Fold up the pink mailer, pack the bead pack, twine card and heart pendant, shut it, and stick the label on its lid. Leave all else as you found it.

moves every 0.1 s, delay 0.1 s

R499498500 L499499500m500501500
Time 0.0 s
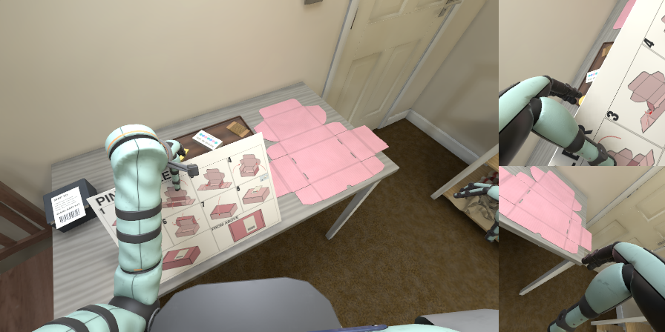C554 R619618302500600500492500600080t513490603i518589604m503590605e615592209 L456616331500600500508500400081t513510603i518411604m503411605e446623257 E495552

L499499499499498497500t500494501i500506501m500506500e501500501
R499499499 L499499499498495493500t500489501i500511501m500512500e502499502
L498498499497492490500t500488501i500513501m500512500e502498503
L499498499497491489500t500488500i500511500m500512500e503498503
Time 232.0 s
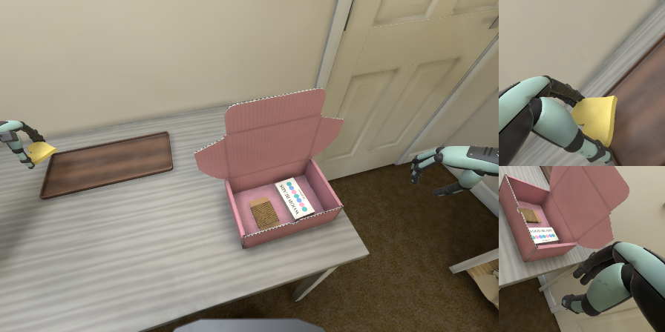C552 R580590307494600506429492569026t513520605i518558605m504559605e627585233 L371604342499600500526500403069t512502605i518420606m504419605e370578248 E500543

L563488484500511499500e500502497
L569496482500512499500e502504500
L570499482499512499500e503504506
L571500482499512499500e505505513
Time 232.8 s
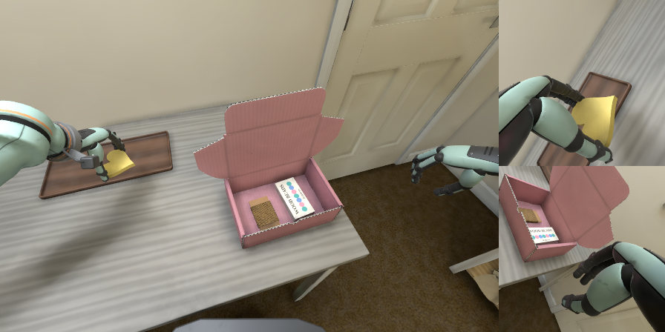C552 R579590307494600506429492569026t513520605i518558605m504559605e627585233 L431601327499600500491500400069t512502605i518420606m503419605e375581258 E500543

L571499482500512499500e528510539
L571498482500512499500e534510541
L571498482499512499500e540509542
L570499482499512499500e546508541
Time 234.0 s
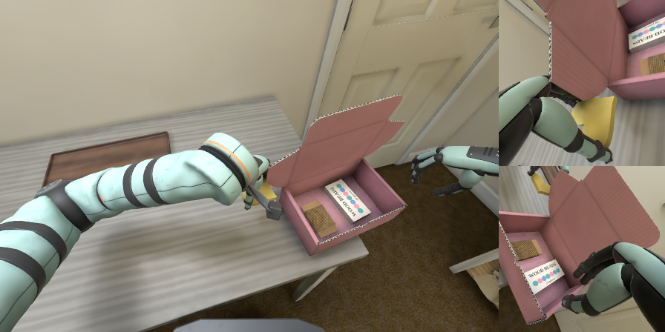C552 R579590307494600506429492570026t513520605i518558605m504559605e626585233 L505605314499600500459499409069t513502605i518421607m503419605e426588294 E500543

L504499499
hold
hold
hold
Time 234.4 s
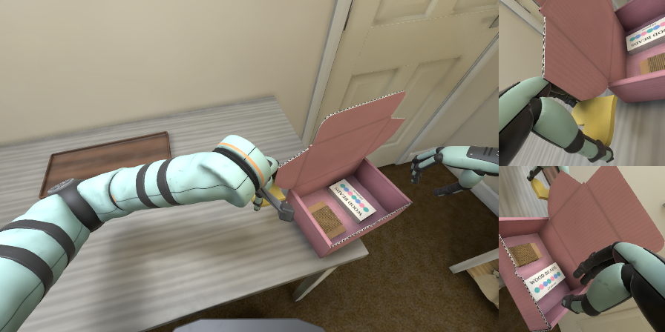C552 R579590307494600506429492569026t513520605i518558605m504559605e626585233 L506605314500600500459500409069t514502605i518421606m503419605e427588294 E500543

Lt499489501i499509500
R500501502500494500500t500496500i499505500m500504500
R501504507500484499500t500493500i499507500m500506500
R502508511500476498500i500506500m500506500
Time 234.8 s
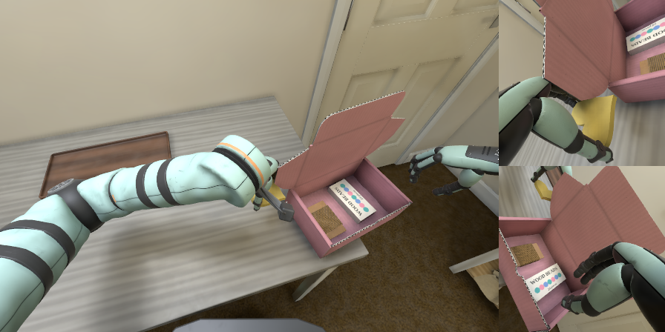C552 R579591308494600505424492564030t513518605i518561606m504561605e626585234 L506605314500600500459500409069t513502605i517421606m503420605e427588294 E500543

R502510513500471497500e495499528
R502511514500469497500e494497532
R503510514499469498500e493495534
R503510514499469498500
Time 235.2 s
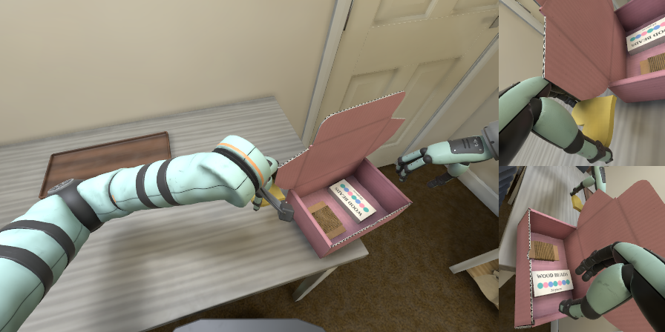C552 R581597315496600502403495524039t513513605i518565606m504566605e624584245 L506605314500600500459500409069t513502605i517421606m503420605e427588294 E500543

R502510514500468497500
R502511514501469497500
R502512514500470497500
R501515512500475498500
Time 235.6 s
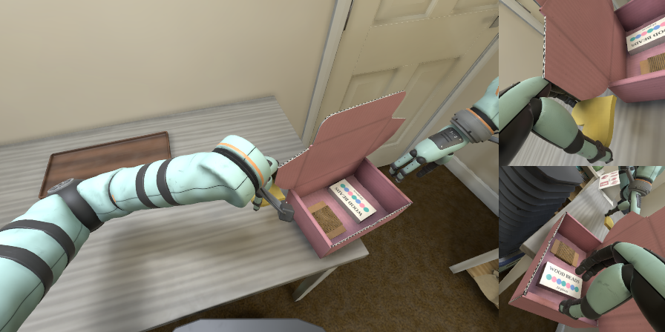C552 R583602321498600500403498476040t513513605i518565606m504566605e620580260 L506605314500600500459500409069t513502605i517421606m503420605e427588294 E500543

R499519509500486499500
R498522505501494499500e491508508
R497523503
R497522501
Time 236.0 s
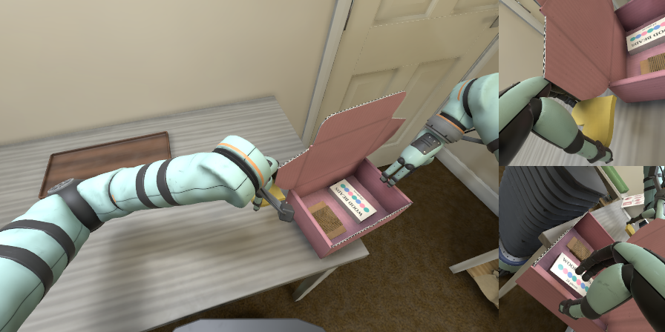C552 R583612325499600500410499456040t513513605i518565606m504566605e616580268 L506605313500600500459500409069t513502605i517421606m503420605e427588294 E500543

R498522499
R498521499
R499519499
R499514498t500507500i500494500m500494500
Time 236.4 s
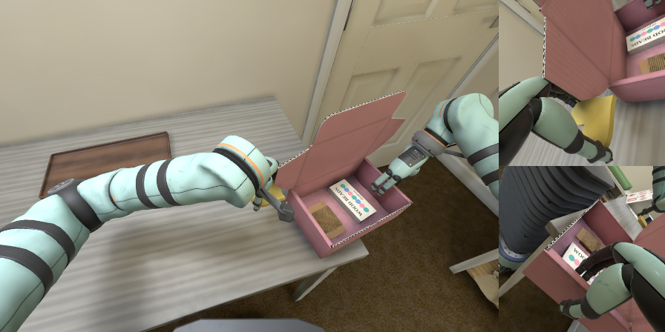C552 R582623326499600500410499457040t513513605i518565606m504566605e613586268 L506605314500600500459500409069t513502605i517421606m503420605e427588294 E500543

R499505499t500513500i500488500m500488500
R499499499t500513500i500487500m500488500
Rt500512500i500488500m500488500
Rt500504499i500497499m500498499
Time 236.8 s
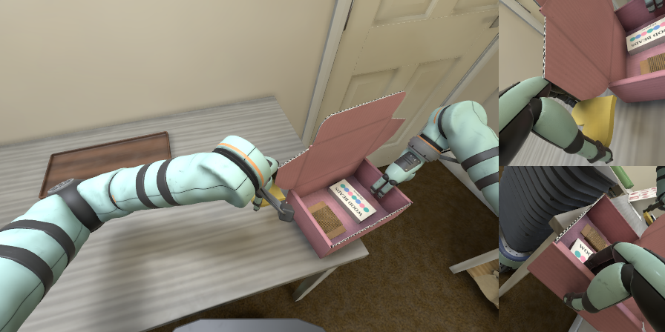C552 R582625326500600500410500457016t513525605i518554606m504554606e611589267 L506605314500600500459500409069t513502605i517421606m503420605e427588294 E500543

Ri500497500m500498500
Rt500502499i500498499m500499499
Rt500508498i499493498m500496499
Rt501514496i499490497m500494498 Lt499489501i500509501m501503500
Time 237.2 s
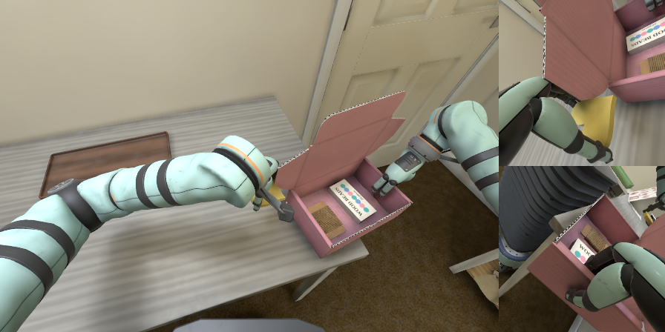C552 R582625326500600500410500457008t513529604i518549605m504550605e611589267 L506605314500600500459500409069t513502605i517421606m503420605e427588294 E500543

Rt501516494i499489496
hold
Rm500496498
Rt502514495
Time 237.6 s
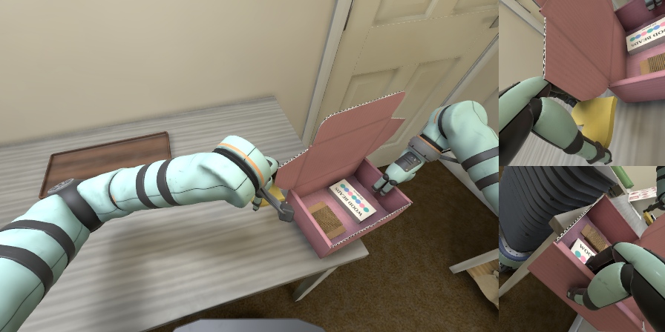C552 R582625326500600500410500457005t513531604i517548605m503549605e611589267 L506605314500600500459500409069t511502605i518421606m504420605e427588294 E500543

hold
hold
Lt502489501i499508501
hold
R498498500
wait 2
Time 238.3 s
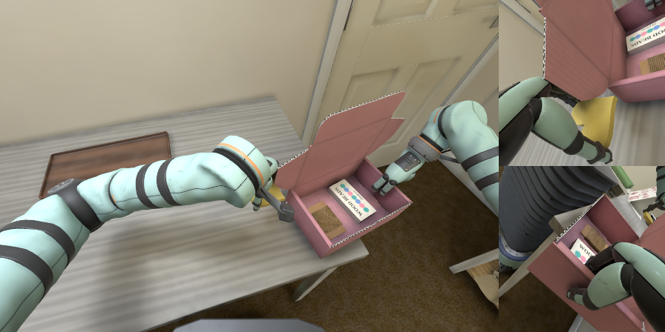C552 R582625326500600500410500457005t513531604i517548605m503548604e611589267 L506605314500600500459500409069t512502605i518421606m504420605e427588294 E500543

hold
R499497499 L489499495e492506495
L479501491e482507492
R499497499 L476501488500502500500
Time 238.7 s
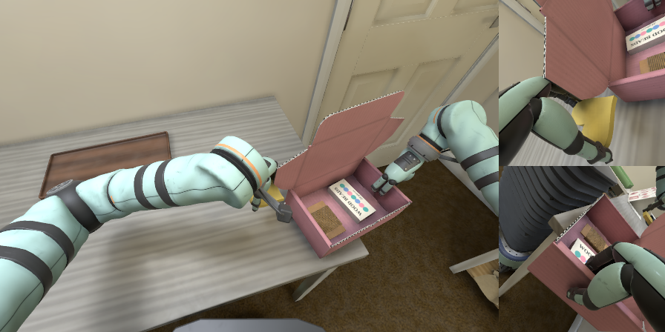C552 R582625326499600500410500457005t513531604i517548605m503549604e611589267 L504605313500600500459500409069t513502605i518421606m504420605e425589293 E500543

R499497499 L479500485500505500500
L490499478500515500500
L503497472500525500500
R500498499 L513495471500528500500
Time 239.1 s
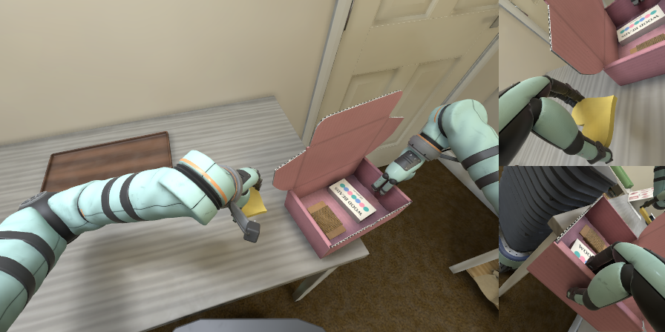C552 R582625326500600500410500457005t513531604i517548605m503549604e612588267 L497606306500600500448500414069t513502605i518421606m504420605e416591289 E500543

L520495475499526500500e511505501
L531495484499517500500e527503506
R499498499 L540496495500507500500e539500511
L543497503500500500500e543497510
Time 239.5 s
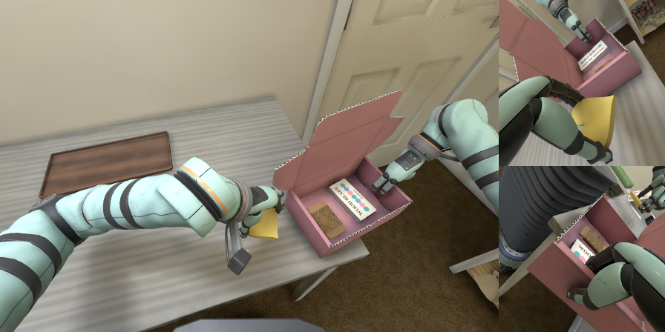C552 R582625326500600500410500457005t513531604i517548605m503549604e612588268 L508605296500600500421500438069t513502605i518421606m504420605e426593291 E500543

L544498508500495499500e543496508
L542498513500491499500e542492506
L540499517500488499500e537482510
L539500519501486499500e537480508
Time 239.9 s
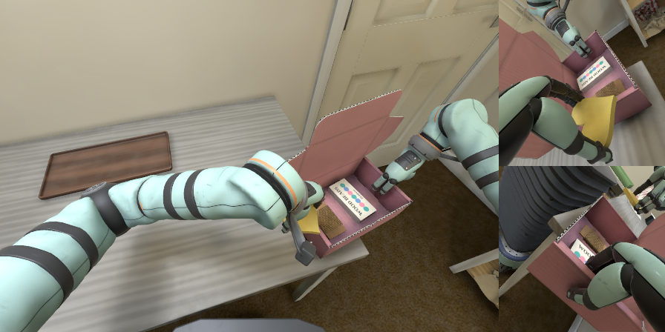C552 R582625326500600500410500457005t513531604i517548605m503549604e611588267 L525604300499600499426499433069t513502605i518421606m504420605e440590294 E500543

L538500520501486499500
L534499518501488499500
L527499514501490499500
L514499508501494499500
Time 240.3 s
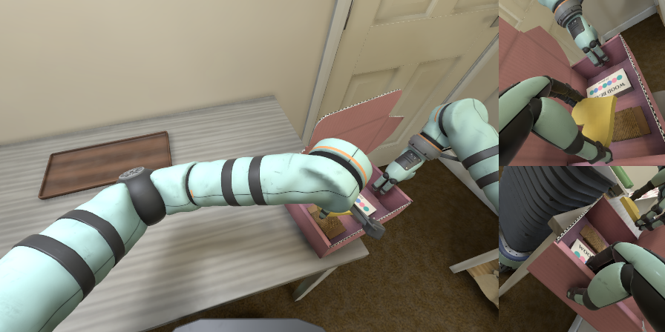C552 R582625326500600500410500457005t513531604i517548605m503549604e611588267 L542605308499600499440499420069t513502605i518421606m504420605e457583296 E500543

hold
L499498499501499499500
hold
hold
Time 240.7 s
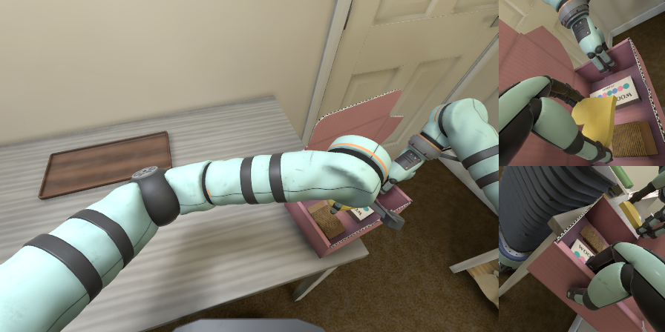C552 R582624326500600500410500457005t513531604i517548605m503549604e611588267 L546605311500600500444500417069t513502605i518421606m504420605e461582295 E500543

L496512501
L493526503
L493533502
L495536501500499500500
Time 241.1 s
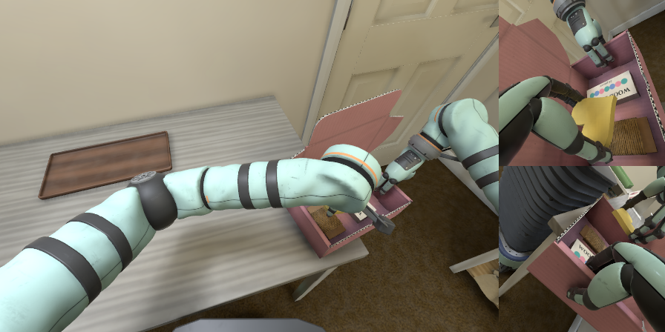C552 R582625326500600500410500457005t513531604i517548605m503549604e611588267 L545611311500600500445500417069t513502605i518421606m504420605e459585294 E500543

L497531500
L499523499
L499516499
L499511499
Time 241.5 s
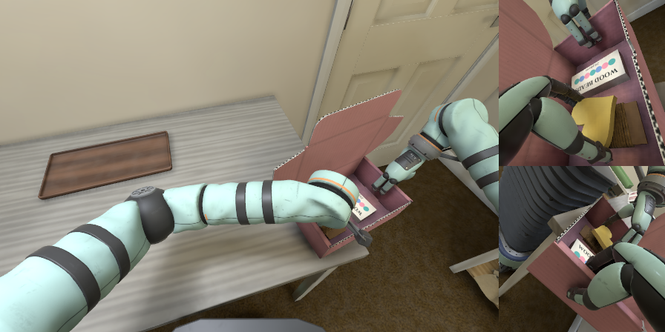C552 R582624326500600500410500457005t513531604i517548605m503549604e611588267 L544625312499600500445500416069t513502605i518421606m504420605e456591291 E500543

Rt501514495 L499505499
Lt501492501i500506501m500502500
Lt500497500i500502500m500501500
Lt500501500i500499500m500499500
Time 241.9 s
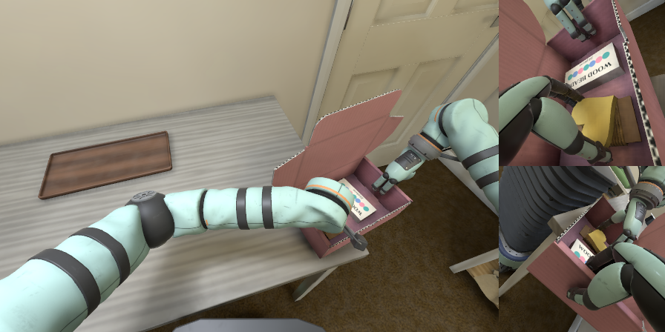C552 R582624326500600500410500457005t513531604i517548605m503549604e611588267 L544629312500600500445500416069t513502605i518421606m504420605e456592290 E500543

Lt500501500m500498500
Lt500502500i500498500m500498500
Lt500502500i500498500m500497500
Lt500503500i500497500m500496500
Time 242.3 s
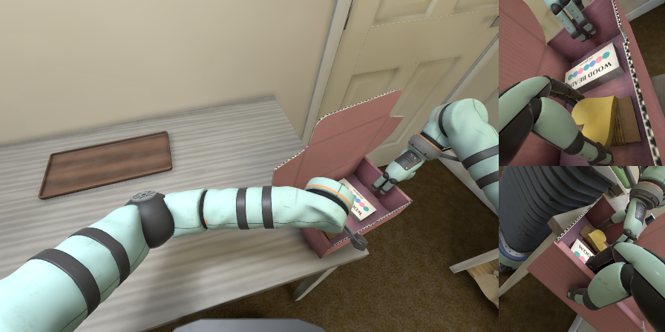C552 R582624326500600500410500457005t512531604i517548605m503549604e611588267 L544629312500600500445500416073t513505604i518419606m504418605e456592290 E500543

Li500497500m500496500
Lt500502500i500497500m500497500
Li500498499
Li500498499
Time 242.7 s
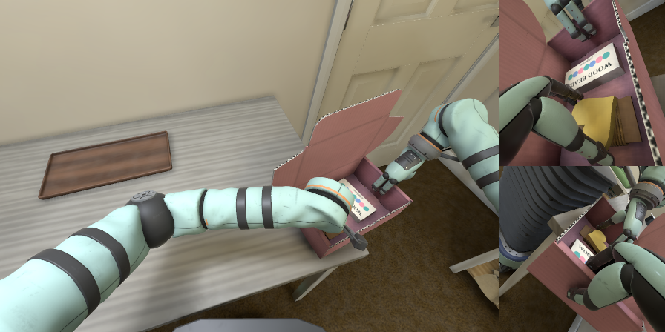C552 R582624326500600500410500457005t512531604i517548605m503549604e611588267 L544629312500600500445500416081t513508604i518415606m504413605e456592290 E500543

hold
hold
L499486499t500496501i500504501m500502500
L499471499t500490501i500510501m500508500e502488507
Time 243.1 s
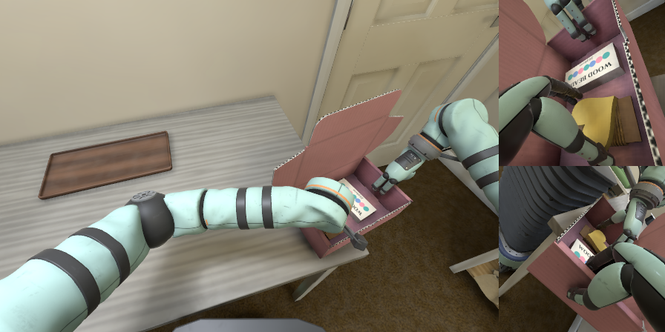C552 R582624326500600500410500457005t512531604i517548605m503549604e611588267 L544628312499600500445500416081t513508604i518414605m504413605e456592290 E500543

L499459498500501500500t500487500i500513500m500511499e503482509
L497454497500503500500t500489500i500510500m500511500e502481510
L489464489500513500500t500491499i500510499m500512500
L481479481500524500500t500489500i500512500m500512500
